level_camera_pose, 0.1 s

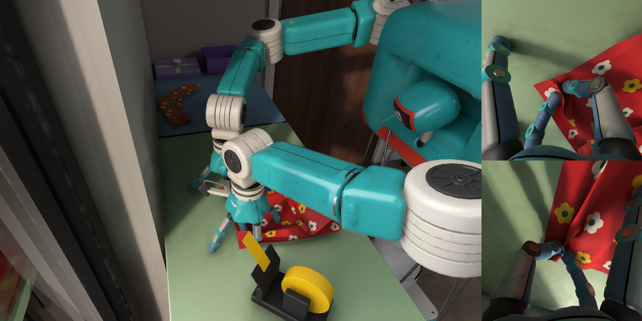R -27 516 538, 0 100 -1, 0 -1 -100, 2, tips 0 -8 123, 93 0 112, 0 7 123, -92 0 112. L 16 519 412, 0 100 1, -48 -1 88, 6, tips 0 11 120, 79 0 121, 0 -9 119, -76 0 121. Camera 528, 0 62 79, 100 -1 0
R493629384500600499500499400002t500500500i500500500m500500500r500500500 L504630353500600501452499588006t500500500i500500500m500500500r500500500

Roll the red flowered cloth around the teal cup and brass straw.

R493630384500600499500499400000t500504501i503500497m500496501r496500497 L504630353500600501452499588002t500498500i498500501m500503500r501500500
